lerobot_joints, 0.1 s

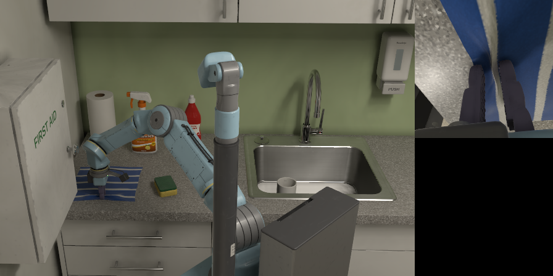R joints 13 60 30 73 -49 65 -41, 690 33 924, -1 1 -100, 72 -70 -2, 15. Torso joints 586. Base. Camera -704 869 1957, 64 -62 -45, -70 -71 0
{"j1.pos": 12.8, "j2.pos": 59.9, "j3.pos": 30.4, "j4.pos": 73.1, "j5.pos": -48.7, "j6.pos": 65.5, "j7.pos": -41.1, "grip.pos": 20, "t1.pos": 586.4, "forward.pos": 0.0, "left.pos": 0.0, "turn_left.pos": 0.0}

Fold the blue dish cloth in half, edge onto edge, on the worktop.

{"j1.pos": 12.8, "j2.pos": 60.3, "j3.pos": 30.4, "j4.pos": 72.9, "j5.pos": -48.6, "j6.pos": 65.6, "j7.pos": -41.4, "grip.pos": 12, "t1.pos": 586.2, "forward.pos": -0.1, "left.pos": -0.1, "turn_left.pos": 0.0}
